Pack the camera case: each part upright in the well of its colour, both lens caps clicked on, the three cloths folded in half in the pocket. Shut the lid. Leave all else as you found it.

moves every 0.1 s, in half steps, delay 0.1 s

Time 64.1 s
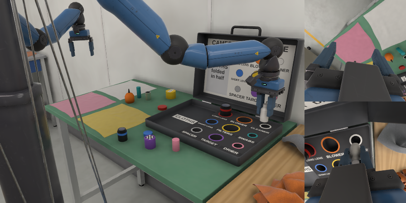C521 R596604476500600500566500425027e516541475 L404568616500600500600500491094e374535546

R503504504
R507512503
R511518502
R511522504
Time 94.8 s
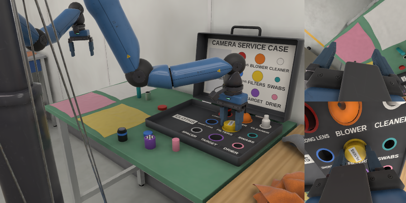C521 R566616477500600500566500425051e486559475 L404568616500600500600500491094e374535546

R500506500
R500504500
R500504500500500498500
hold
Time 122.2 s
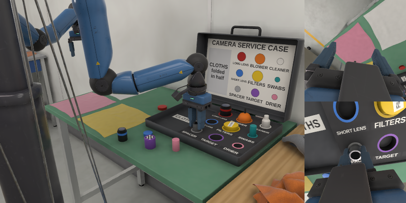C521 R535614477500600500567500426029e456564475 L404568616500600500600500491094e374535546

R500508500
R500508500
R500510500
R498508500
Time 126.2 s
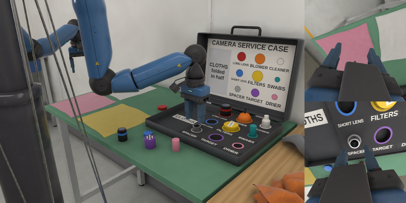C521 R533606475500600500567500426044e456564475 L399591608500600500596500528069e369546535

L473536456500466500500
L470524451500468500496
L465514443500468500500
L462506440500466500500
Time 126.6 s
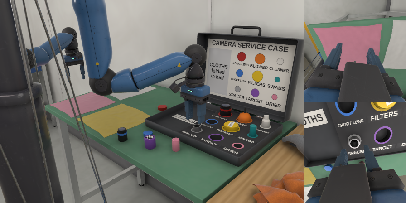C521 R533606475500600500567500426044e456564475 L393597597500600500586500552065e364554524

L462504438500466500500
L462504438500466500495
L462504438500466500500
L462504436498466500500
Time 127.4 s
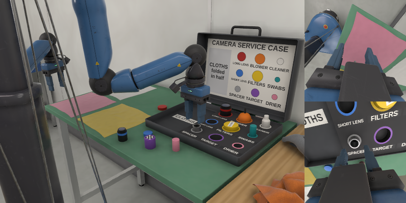C521 R533606475500600500567500426044e456564475 L376599569500600501548499588056e352563496

L462504438498466500500
L462504438500466500495
L462504436500466500500
L462504440498468500500
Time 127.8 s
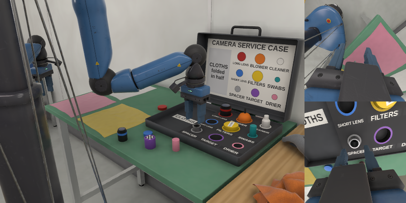C521 R533606475500600500567500426044e456564475 L367600555500600500523499597051e347564481

L468502451498474500500
L477502466500482500500
L491502483500490500500
L497500494
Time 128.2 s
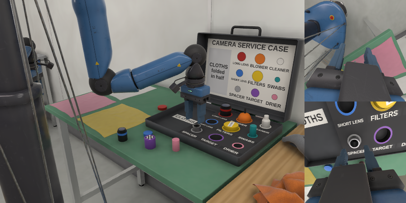C521 R533606475500600500567500426044e456564475 L362600547501600500509500600051e345563472

hold
L500500500
hold
R498498500
R498498502 B500500498
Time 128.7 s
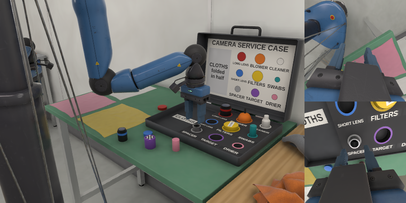C521 R533606475500600500567500426044e455564475 L362600547500600500509500600051e345563472

R499500506 B500500497
R500500508500498500500 B500500496
R500500510 B500500494
R498500513500498500500 B500500493
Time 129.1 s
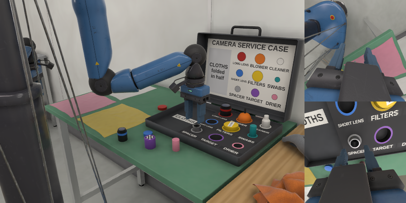C521 R533606475500600500567500425044e455564474 L363600548500600500510500600051e345564473

R499500514500496500500 B500500492
R497500517500496500500 B500500491
R497498519500496500500 B500500490
R498498521500496500500 B500500489
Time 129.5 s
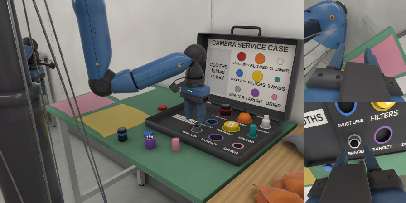C521 R533606475500600500567500425044e455564472 L366600549500600500513500599051e346564474

R498500523500494500500 B500500488
R499500525500494500500 B500500487
R497500527500494500500 B500500485
R497500527502494500500 B500500484
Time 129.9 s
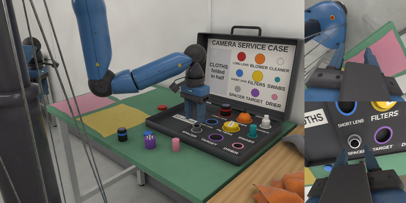C521 R533606475500600500567500426044e456564470 L369600550500600500516500599051e346564477

R495500529502494500500 B500500484
R496498531500494500500 B500500483
R496498533500494500500 B500500482
R496500535500492500500 B500500481
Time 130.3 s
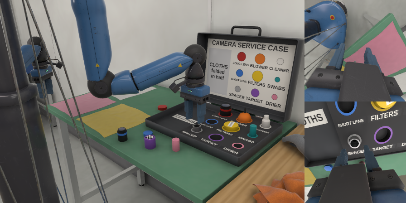C521 R533605475500600500566500425044e456564467 L374600551500600500521500598051e347564479

R494500536500492500500 B500500480
R494500536500492500500 B500500480
R495500538502492500500 B500500479
R495500540502492500500 B500500478
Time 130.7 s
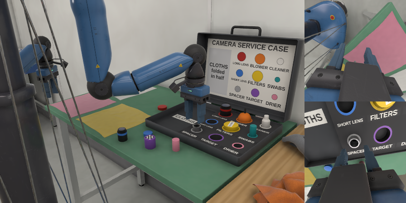C521 R533606475500600499566500425044e456564463 L379600553500600500527500596051e349564483

R496500542500490500500 B500500478
R496500542500490500500 B500500478
R494498542500492500500 B500500477
R494498542502492500500 B500500476
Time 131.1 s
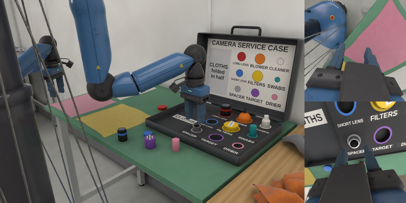C521 R533606474500600499566499425044e457564459 L386600554500600500534500594051e350564486

R494500544502490500500 B500500476
R494500544500490502500 B500500476
R494500544500490502500 B500500476
R494500544502490500500 B500500475
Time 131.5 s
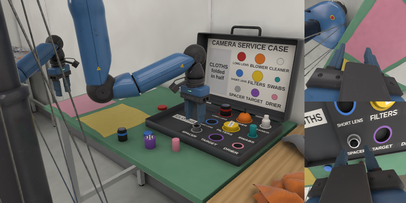C521 R533605474500600500566500425044e458564455 L393600555500600500541500591051e353564490

R494500546502490500500 B500500475
R494500546500490500500 B500500476
R494500544500490500500 B500500476
R494498544500492500500 B500500475
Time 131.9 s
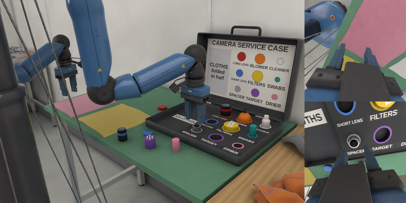C521 R533606474500600500566500425044e459564452 L400600555500600500548500588051e355564493

R494498544502492500500 B500500475
R494500544502490500500 B500500476
R494500542500490500500 B500500477
R496500542500490500500 B500500477
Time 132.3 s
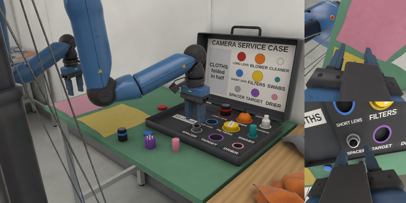C521 R533606474500600500566500425044e460564448 L407600555500600500554500584051e358564497

R496500542500492502500 B500500477
R496498542502492502500 B500500477
R495498540502490500500 B500500478
R495500538500492500500 B500500479
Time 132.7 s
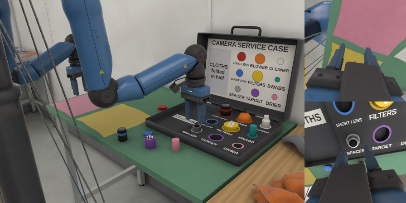C521 R534605474500600500566500425044e461564445 L414600554500600500560500580051e360564499

R495500538500492500500 B500500480
R495500538500492500500 B500500480
R496498535500492500500 B500500480
R496498533502492500500 B500500481
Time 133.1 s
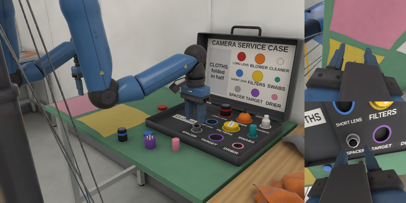C521 R533606474500600499566500425044e462564443 L420600553500600500565500576051e363564502

R496500531502494500500 B500500483
R495500529500494500500 B500500484
R495500529500494500500 B500500484
R497500527500494500500 B500500485
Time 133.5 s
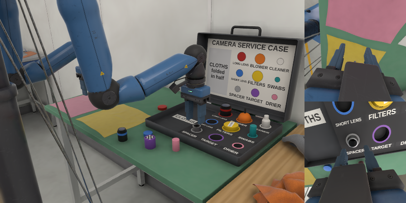C521 R533606473500600500566500425044e462564441 L425600551500600500569500572051e365564504

R499498525500494500500 B500500486
R498498523500496500500 B500500487
R496500521500496500500 B500500488
R497500519502496500500 B500500489
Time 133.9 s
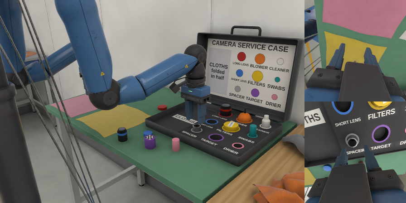C521 R533606473500600499565499424044e463563440 L429600550500600500572500569051e367564505

R499500516502496500500 B500500491
R499500514500496500500 B500500492
R499498514 B500500493
R498498513500498500500 B500500494
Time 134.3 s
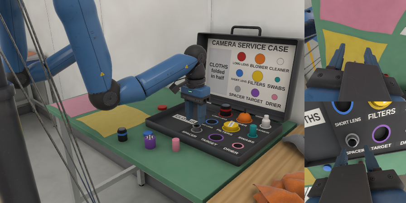C521 R533606473500600500566500424044e463563439 L431600550500600500574500568051e368564506

R500500508 B500500495
R499500504500498500500 B500500496
R499500504
hold
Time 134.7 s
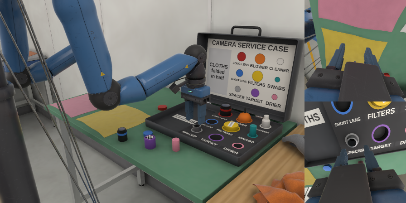C521 R533606473500600500566500425044e463563439 L433600549500600500575500567051e369564506

hold
R488500488
R472502473
R455502457500498500500
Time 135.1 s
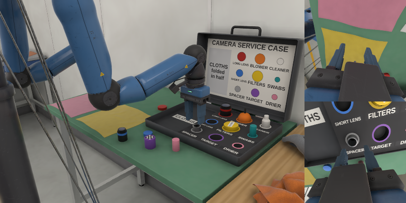C521 R532606471500600500566500424044e460564437 L433600549500600500575500567051e369564506

R443502448
R439502444500498500500
R441504446
R453504456
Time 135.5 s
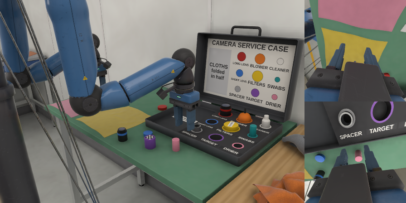C521 R519606460500600500567500426044e445564430 L432600549500600500575500567051e369564506

R468502469
R483500483
hold
hold
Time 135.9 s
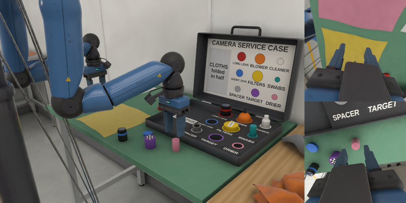C521 R513607454500600500567500426044e439563429 L432600549500600500575500567051e369564506

hold
R502510502500498500500
R502522502
R502534502
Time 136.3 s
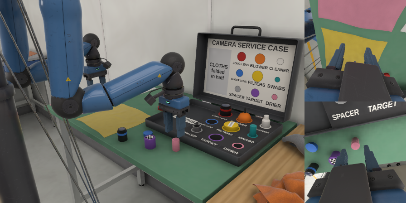C521 R514608454500600500567500426044e439564429 L432600549500600500575500567051e369564506

R502542500
R502536500
R502526500
R500514500
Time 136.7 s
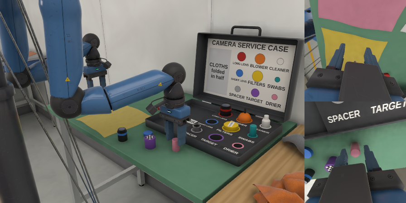C521 R514616454500600500567500426044e439563428 L432600549500600500575500567051e369564506

hold
hold
hold
R500498500500500502460
R500498500500500502460
